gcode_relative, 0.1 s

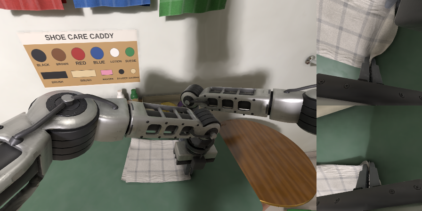R 497 -177 794, 0 5 -100, -4 -100 -6, 4. L 376 -158 795, 1 7 -100, -4 -100 -7, 3. Base. Head -10 37. Camera 125 -14 1264, 79 -14 -60, -17 -98 0

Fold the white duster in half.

T1 G91 G1 X0.0 Y0.0 Z0.0 A0.0 B0.0 C0.0 S5.3
T2 G91 G1 X0.6 Y-0.1 Z-0.1 A0.0 B0.0 C0.0 S5.1
